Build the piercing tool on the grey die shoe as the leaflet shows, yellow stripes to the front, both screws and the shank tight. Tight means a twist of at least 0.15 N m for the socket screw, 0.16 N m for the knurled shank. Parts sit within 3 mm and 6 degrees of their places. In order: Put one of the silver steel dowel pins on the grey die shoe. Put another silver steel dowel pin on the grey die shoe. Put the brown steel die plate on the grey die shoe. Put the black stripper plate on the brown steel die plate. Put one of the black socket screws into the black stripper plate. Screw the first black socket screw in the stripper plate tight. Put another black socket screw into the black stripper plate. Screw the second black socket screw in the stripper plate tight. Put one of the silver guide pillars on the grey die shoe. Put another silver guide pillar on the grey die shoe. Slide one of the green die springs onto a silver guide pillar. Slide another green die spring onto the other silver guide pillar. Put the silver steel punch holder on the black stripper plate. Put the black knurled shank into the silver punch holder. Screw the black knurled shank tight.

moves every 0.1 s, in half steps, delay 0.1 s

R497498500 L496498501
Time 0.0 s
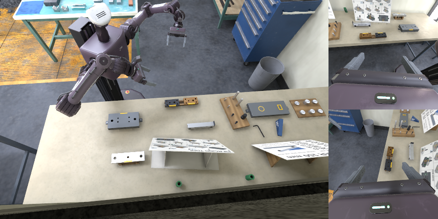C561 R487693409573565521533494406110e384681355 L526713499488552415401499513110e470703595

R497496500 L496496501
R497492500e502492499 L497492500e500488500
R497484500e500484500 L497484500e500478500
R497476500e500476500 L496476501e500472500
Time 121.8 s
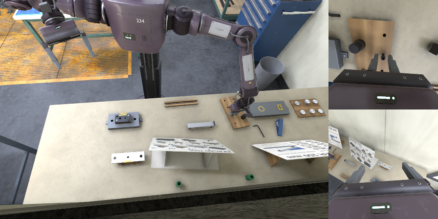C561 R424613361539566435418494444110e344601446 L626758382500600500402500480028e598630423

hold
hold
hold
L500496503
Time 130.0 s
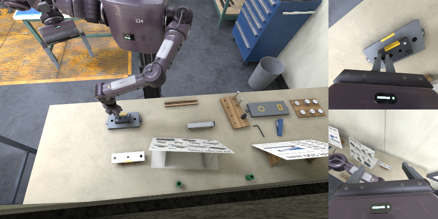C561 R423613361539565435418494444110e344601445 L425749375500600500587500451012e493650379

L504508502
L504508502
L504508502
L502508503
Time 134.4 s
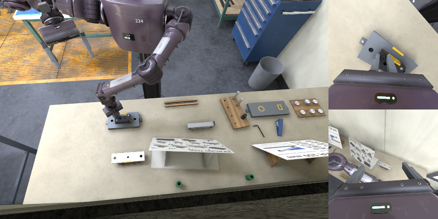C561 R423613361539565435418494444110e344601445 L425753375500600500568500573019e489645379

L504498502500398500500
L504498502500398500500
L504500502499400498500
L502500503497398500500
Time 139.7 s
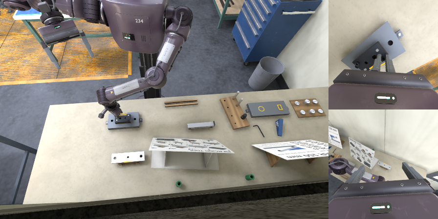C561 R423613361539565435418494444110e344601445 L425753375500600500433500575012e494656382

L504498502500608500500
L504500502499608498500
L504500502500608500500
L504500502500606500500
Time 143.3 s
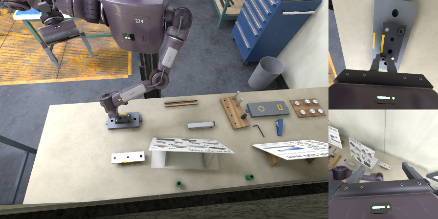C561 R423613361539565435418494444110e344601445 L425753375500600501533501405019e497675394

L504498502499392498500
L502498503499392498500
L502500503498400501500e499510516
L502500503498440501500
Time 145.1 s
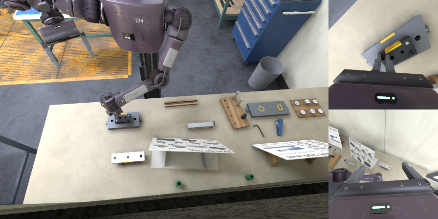C561 R423613361539565435418494444110e344601445 L425753375500600500570500429012e498676395

L504498502500608500500
L504498502500606500500
L504498502500606500500
L504498502500608500500
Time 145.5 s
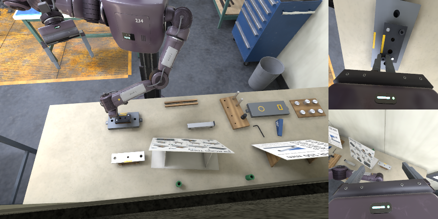C561 R423613361539565435418494444110e344601445 L425753375500600500496500400012e497671390

L504498502500608500500
L504498502500608500500
L504498502500608500500
L504498502500608500500
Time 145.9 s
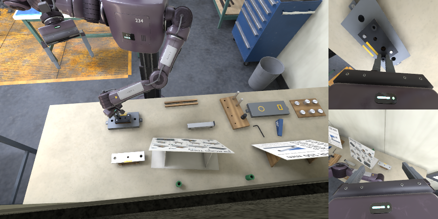C561 R423613361539565435418494444110e344601445 L425753375500600500424500435012e496666387

L504498502500608500500
L504498502500608500500
L504498502500608500500
L504498502500608500500
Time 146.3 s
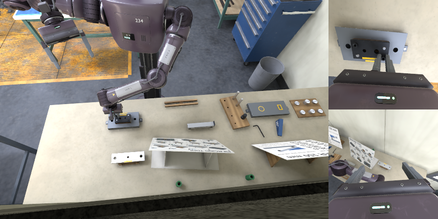C561 R423613361539565435418494444110e344601445 L425753375500600500401500512012e495661384

L504498502500608500500
L504498502500606500500
L504498502500606500500
L504498502500608500500
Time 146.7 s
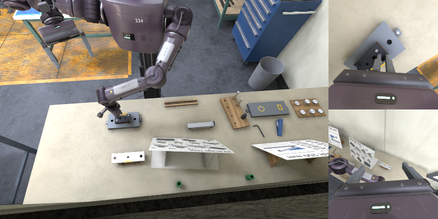C561 R423613361539565435418494444110e344601445 L425753375500600500441500581012e493655381

L504500502500608500500
L504500502500608500500
L504500502500608500500
L504500502500608500500e484478499
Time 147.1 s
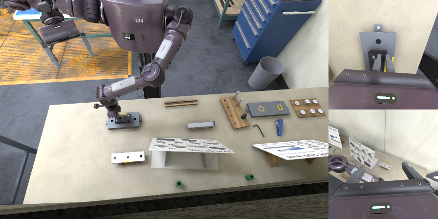C561 R423613361539565435418494444110e344601445 L425753375500600500529500596012e491649380

L504500502500608500500
L504500502500600500510
L504500502500562500507
L504500502500522500500
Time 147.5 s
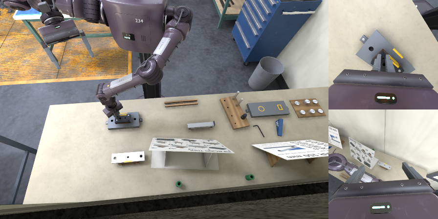C561 R423613361539565435418494444110e344601445 L425753375500600500583500556012e488644379

hold
hold
hold
L501500502500492500500
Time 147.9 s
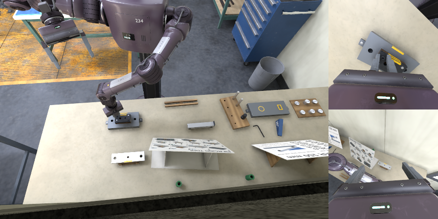C561 R424613361539565435418494444110e344601445 L426753375500600500584500555019e488643379

L501500502500454500500
L501500502498412501500
L504500502499394498500
L502500503500390500500
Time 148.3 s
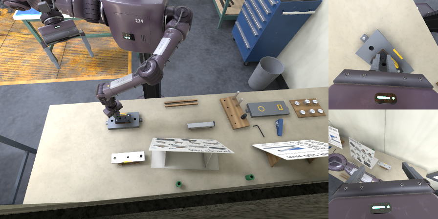C561 R423613361539565435418494444110e344601445 L426753375500600500543500590019e490648380

L501500502498392501500
L501500502498392501500
L502500503500392500500
L501498502500392500500
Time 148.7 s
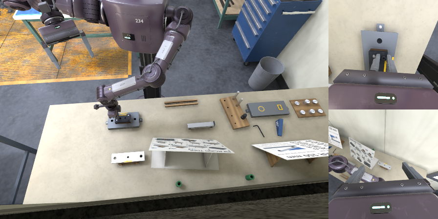C561 R424613361539565435418494444110e344601445 L426753375500600500463500593019e493655381

L501500502500392500500
L502500503498392501500
L502498503498392501500
L504500502500392500500
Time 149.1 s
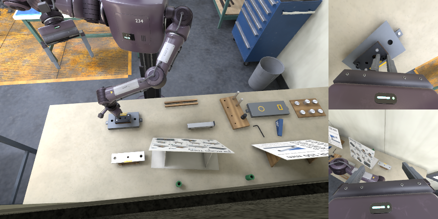C561 R423613361539565435418494444110e344601445 L425753375500600500411500545019e495661383

L503498500500394500500
L501498502500392500500
L502498503500392500500
L502498503500394500500
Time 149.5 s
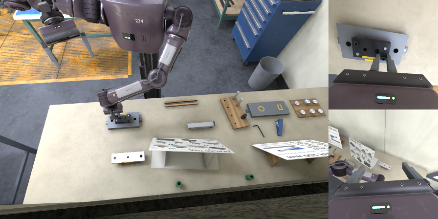C561 R423613361539565435418494444110e344601445 L425753375500600500410500455019e497666386

L501498502500392500500
L502498503500392500500
L502500503500394500500
L504500502499392498500
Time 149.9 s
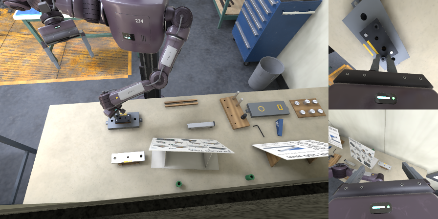C561 R423613361539565435418494444110e344601445 L425753375500600501462500408019e497671390

L501498502499392498500
L501498502500392500500
L504498502498392501500
L504498502498394501500
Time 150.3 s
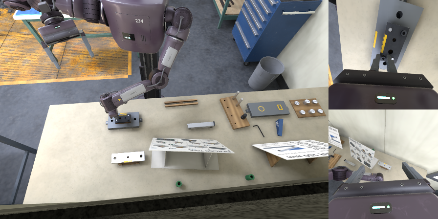C561 R423613361539565435418494444110e344601445 L425753375500600500552500414019e497676395

L504498502500394500500
L502498503500400500500e496510515
L502498503500438500500
L501498502
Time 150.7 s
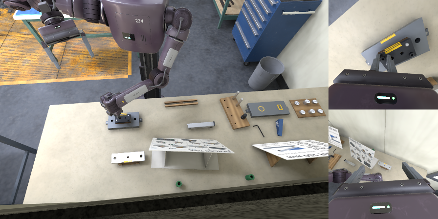C561 R423613361539565435418494444110e344601445 L426753375500600500593500463019e497679398

L501498502500498500500
L501498502498500501481
hold
hold
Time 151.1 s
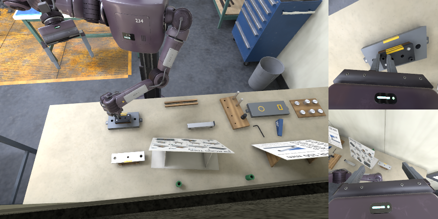C561 R423613361539565435418494444110e344601445 L425753375500600500594500466019e498679399

hold
hold
hold
hold
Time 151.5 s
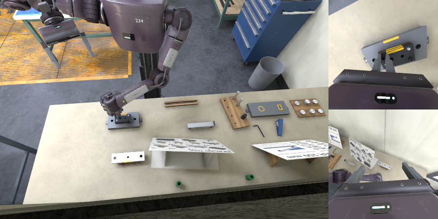C561 R423613361539565435418494444110e344601445 L425753375500600500594500466012e498679399

hold
L504498502500546500500
L504498502500592500500
L504498502500606500500
L504498502500606500500
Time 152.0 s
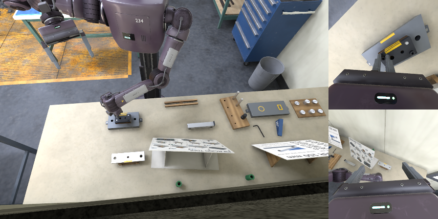C561 R423613361539565435418494444110e344601445 L425753375500600500570500429012e498676395

L504498502500606500500
L504498502500608500500
L504498502499608498500
L504498502499608498500
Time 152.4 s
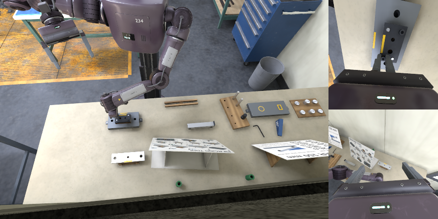C561 R423613361539565435418494444110e344601445 L425753375500600500496500400012e497671390

L502498503500608500500
L502498503500608500500
L502498503500608500500
L504498502500608500500
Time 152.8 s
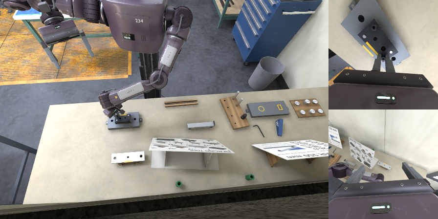C561 R423613361539565435418494444110e344601445 L425753375500600500417500444012e496666387

L504498502500608500500
L504498502500606500500
L504498502500606500500
L504498502500608500500
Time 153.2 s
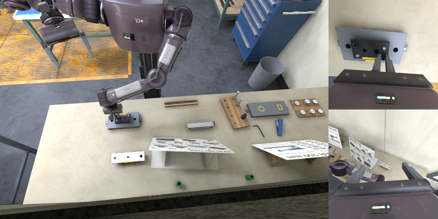C561 R423613361539565435418494444110e344601445 L425753375500600500401500512012e495661384

L504498502500608500500
L504498502500608500500
L504498502498608501500
L504498502498608501500
